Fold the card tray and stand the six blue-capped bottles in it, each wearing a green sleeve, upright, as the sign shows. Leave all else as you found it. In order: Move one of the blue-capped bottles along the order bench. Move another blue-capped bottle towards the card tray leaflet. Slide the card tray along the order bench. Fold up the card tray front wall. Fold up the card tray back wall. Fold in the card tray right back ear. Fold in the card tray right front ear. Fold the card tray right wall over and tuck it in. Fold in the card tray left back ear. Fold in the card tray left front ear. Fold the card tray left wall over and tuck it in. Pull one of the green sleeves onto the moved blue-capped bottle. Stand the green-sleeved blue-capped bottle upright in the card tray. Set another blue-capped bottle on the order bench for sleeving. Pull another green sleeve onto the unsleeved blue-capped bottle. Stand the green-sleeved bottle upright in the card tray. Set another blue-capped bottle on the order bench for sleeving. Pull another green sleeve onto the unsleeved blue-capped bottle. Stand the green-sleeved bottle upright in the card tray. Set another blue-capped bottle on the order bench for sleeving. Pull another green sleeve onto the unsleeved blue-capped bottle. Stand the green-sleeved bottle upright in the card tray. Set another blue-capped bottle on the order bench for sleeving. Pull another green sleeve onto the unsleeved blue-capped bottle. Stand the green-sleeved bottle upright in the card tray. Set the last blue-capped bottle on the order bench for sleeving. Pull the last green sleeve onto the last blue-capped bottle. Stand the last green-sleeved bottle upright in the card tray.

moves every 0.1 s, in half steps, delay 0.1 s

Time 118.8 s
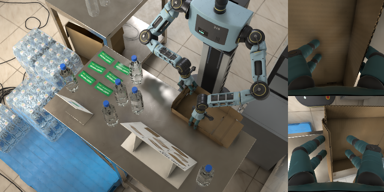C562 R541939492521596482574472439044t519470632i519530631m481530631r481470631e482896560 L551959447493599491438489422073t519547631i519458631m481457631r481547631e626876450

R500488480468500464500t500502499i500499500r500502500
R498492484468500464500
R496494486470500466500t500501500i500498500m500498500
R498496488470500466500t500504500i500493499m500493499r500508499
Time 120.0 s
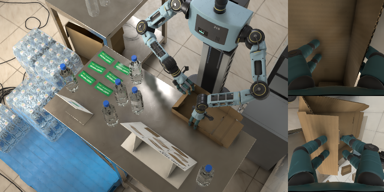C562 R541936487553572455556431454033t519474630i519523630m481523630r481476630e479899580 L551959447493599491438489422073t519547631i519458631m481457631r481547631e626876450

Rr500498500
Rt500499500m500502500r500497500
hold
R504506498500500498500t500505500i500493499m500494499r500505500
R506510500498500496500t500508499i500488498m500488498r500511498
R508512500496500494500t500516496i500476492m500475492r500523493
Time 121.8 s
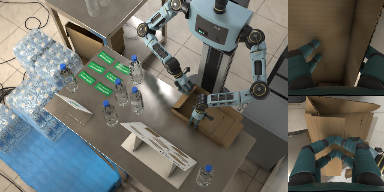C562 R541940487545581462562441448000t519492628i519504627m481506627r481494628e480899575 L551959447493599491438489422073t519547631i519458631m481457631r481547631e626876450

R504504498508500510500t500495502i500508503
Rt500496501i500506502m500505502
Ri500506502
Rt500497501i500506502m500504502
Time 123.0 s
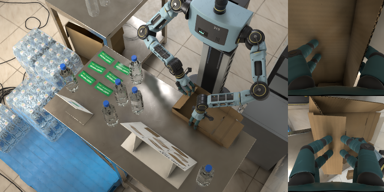C562 R541940487540585466565448445016t519485631i519517631m481517632r481485631e480899571 L551959446494599492438490422075t519546631i519455631m481456631r481545631e626875450

Ri500499500m500499500
Rm500498500 L502508502496500504500
R502506502502500502500i500498500 L504516502492500506500
Ri500498500 L504520504492498506500
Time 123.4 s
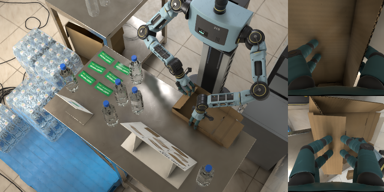C562 R541940487540585466565448445016t519485631i519517632m481516632r481485631e480899571 L551959446493599492438489422075t519545631i519455631m481456631r481545631e626875450

R502506502i500497500
hold
R502504500
Ri500497499
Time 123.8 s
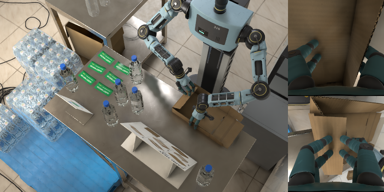C562 R542940488540586467566448445015t519485631i519516632m481515632r481485631e481899571 L552959447492599491439488422074t519546631i519455631m481457630r481546631e626875450

hold
hold
Rt500498500i500501500m500501500r500498500
R502504500508500508500i500503500m500502499
R504506498516500518500r500498500
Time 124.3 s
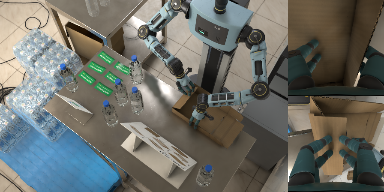C562 R542940488539586467566448445014t519484631i519514631m481515631r481485631e481899571 L552959447493599491438488422074t519546631i519455631m481457630r481546631e626876450

R506506498524500528500t500497500i500505500m500505500r500496500
R506506496528502532500t500498500m500504500r500498500
R504504496528502534500t500495500i500508500m500508500r500495500
R502504498528500534500t500498500m500506500r500498500
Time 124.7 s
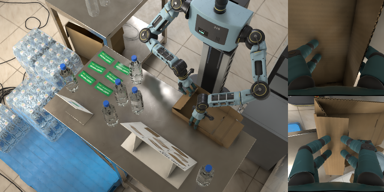C562 R542941488528593477571464440020t519481631i519518631m481519630r481482631e483898564 L552959447493599491438488422074t519546631i519455631m481457630r481546631e626876450

R502504498526500532500t500495500i500511500m500510500r500494500
R502506498524500530500i500510501
R502504498520500522500i500509501m500508501
R502502498512500514500
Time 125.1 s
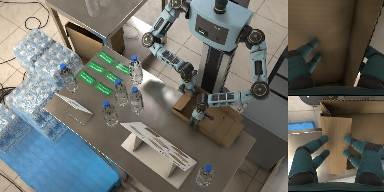C562 R542942488512599490576484436033t519476631i519525630m481526630r481476631e487896553 L552959447493599491438488422074t519546631i519456631m481457630r481546631e626876450

hold
Ri500504501m500502501
hold
Ri500503502m500501502
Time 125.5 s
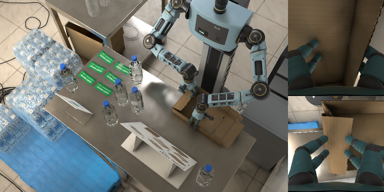C562 R542942488508599493576490436035t519476631i519527631m481528631r481475631e489895550 L552959447493599491438488422074t519546631i519456631m481457630r481546631e626876450

Ri500502502
Ri500501501m500500501 L500514500
L498506498
Ri500500501m500499500 L496498494
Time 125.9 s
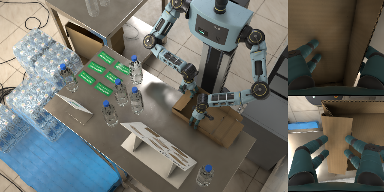C562 R542942488508599493576490436035t519476631i519527632m481527632r481475631e489895550 L552959447493599491438488422074t519546631i519455631m481457630r481546631e626876450

Ri500500501m500499500 L492490490
Ri500499500m500499500 L490468486
Rm500498500 L488442486496500504500t500501500m500499500r500501500
L492420492
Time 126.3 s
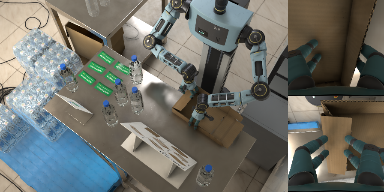C562 R542942487508599493576490436034t519476631i519526632m481526632r481475631e489895550 L550957445492599489439486422074t519544631i519454631m481457631r481545631e626875450

Rm500498499 L498408500
L518418518
Ri500499500 L544436542498502500500
L578460570498502500500
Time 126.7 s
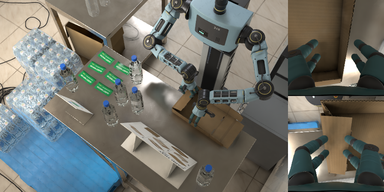C562 R542942487508599493576490436034t519476631i519526632m481524631r481475631e489895550 L551944445490599488439485422075t519546631i519454631m481455631r481546631e629870449

Ri500499499m500501500 L604476592498504502500e594478512
L622488608498504502500
Ri500498500 L630496616
Ri500499500 L622506612500504500500
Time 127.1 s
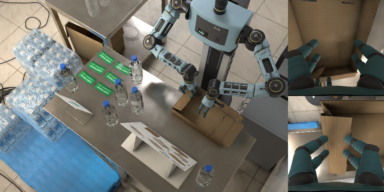C562 R542942487508599493576490436033t519476631i519525631m481524631r481475631e489895550 L566940458488598486438482424075t519546631i519454631m481455631r481546631e643867450

Ri500499500 L608516600500502500500
L570544566500502500500
L530578528
L498600496
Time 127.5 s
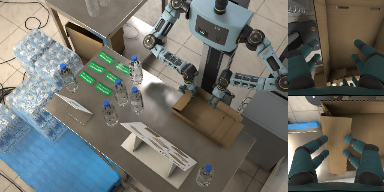C562 R542942487508599493576490436032t519476631i519524631m481524631r481475631e489895550 L581943472487598486437481425075t519546631i519454631m481455631r481546631e657867456

L482604480
L482588480e462530492
Ri500500501m500500501 L486564486
L490542492
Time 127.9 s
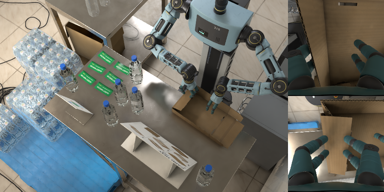C562 R542942487508599493576490436032t519476631i519524631m481524631r481475631e489895550 L579958469488598486437482425075t519546631i519454631m481455631r481546631e652873455

L496528496
L496522500
Rm500501500 L498520500
L500518500i500499500
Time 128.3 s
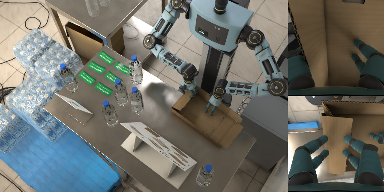C562 R542942488508599493576490436032t519476631i519524631m481524631r481475631e489895550 L578963469488598486437481425075t519546631i519454631m481454631r481546631e650874455

Ri500501500m500502500 Lt499500500
Lr500499500
hold
hold
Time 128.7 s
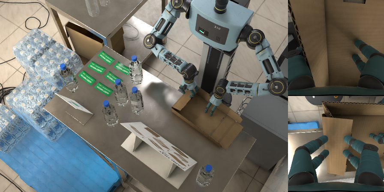C562 R542942488508599493576490436032t519476631i519524631m481524631r481475631e489895550 L578963469486598484437479425077t519547630i519454631m481454631r481547631e650875455

L498510498512500488500t499499501m500500501
Ri500501500 L496506496522500480500r500498501
L494502494530500474500
Ri500502500 L494500492534502470500
L494500492536502470500
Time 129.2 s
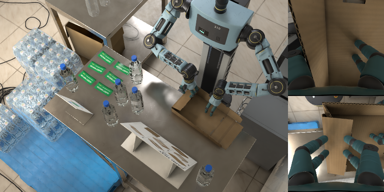C562 R542942488507599493576490436032t519476631i519524631m481524631r481475631e489895550 L578962468491599489437486424077t519546631i519454631m481453631r481547630e648874454

L494500492538502468500
L494502492536500470500
L494504494534500472500
L496508496528500478500m500501499
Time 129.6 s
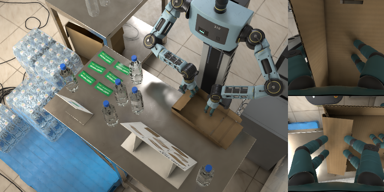C562 R542942488507599493576490436033t519476631i519525631m481525631r481475631e489895550 L577959467505600506436508424074t518544631i519453631m481453632r481544631e642873452

Lt500502501r500501502
R498502498 Lt500503501r500502502
Lt500504501i500501500r500503502
Lt500505501r500504501
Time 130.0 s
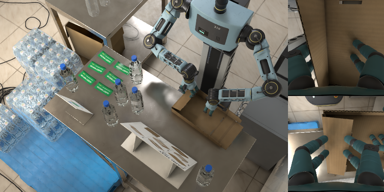C562 R542942488508599493576490436033t519476631i519525631m481525631r481475631e489895550 L577958467510599513437516424073t519543631i519453631m481453631r481543631e640873451

Lt500506501
Ri500501500 Lt500506500r500505500
Ri500500501 Lt500506500r500505500
Ri500499500 Lt499507500r500506500
Lm500501501
Rt500497500i500502500m500503500r500498500 Lt500508500r500506500
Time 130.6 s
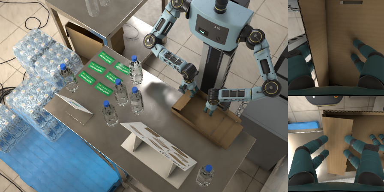C562 R542942488508599493576490436033t519476631i519525631m481525631r481475631e489895550 L577958467511599513437517424074t519544632i519454631m481454631r481544632e640873451

R498506498504502504500i500503500 Lt500508499r500507500
R498510498508504508500t500495500i500507500m500506500r500495500
R496512500510506510500i500507500m500507500 Lt500508499r500507500
R494510500510504510500t500495500i500509500m500508500r500495500 Lt499508499
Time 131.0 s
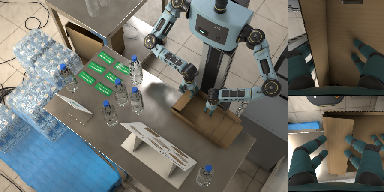C562 R542943488505600496575494434041t519471631i519528631m481529631r481471631e490895548 L577958467511599513437517424075t519545631i519454631m481455632r481545631e640873451

R492508502508502510500t500496500i500509500m500509500r500496500 Lm500499500r500507500
R492508504508500508500t500495500i500510500m500510500r500495500 Lt500508500
R492508504i500509500r500496500
R492508504i500507500m500506500 Lt500508500r500507500
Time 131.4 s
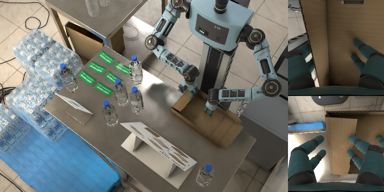C562 R541944489500600499575499434053t519466631i519535631m481536631r481467631e491895547 L577958467511599514437517424075t518545631i519454631m481454632r481545631e640873451

R494510502500500500500 Lr500508500
R496514500498500498500
R498516498496500496500i500501500m500500501 Lt500509500
R498518498496500494500m500499501 Lt500509500
